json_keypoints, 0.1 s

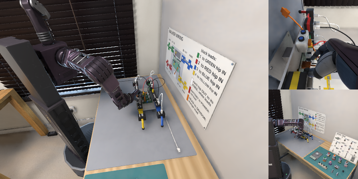R 271 -483 94, 55 -55 -63, 81 52 26, 15, tips 14 20 105, 12 57 105, 6 36 62, -8 34 56, -18 33 50. Base. Camera -259 -829 646, 64 49 -60, 56 -82 -8
{"arm": {"points": [205.0, -417.4, 170.0, 257.3, -491.9, 89.8, 285.3, -474.0, 98.9], "thumb": [13.6, 19.6, 104.8], "index": [12.4, 57.1, 105.1], "middle": [5.6, 36.3, 61.9], "ring": [-8.2, 33.6, 55.5], "little": [-18.1, 32.9, 50.0]}, "base": [0.0, 0.0, 0.000]}

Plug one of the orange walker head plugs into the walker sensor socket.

{"arm": {"points": [195.1, -404.7, 190.7, 246.6, -473.6, 105.4, 272.9, -456.1, 113.4], "thumb": [12.8, 21.1, 104.0], "index": [12.3, 56.8, 105.1], "middle": [5.3, 36.5, 61.3], "ring": [-8.3, 33.5, 55.6], "little": [-18.2, 33.3, 49.9]}, "base": [-0.1, 0.0, 0.000]}
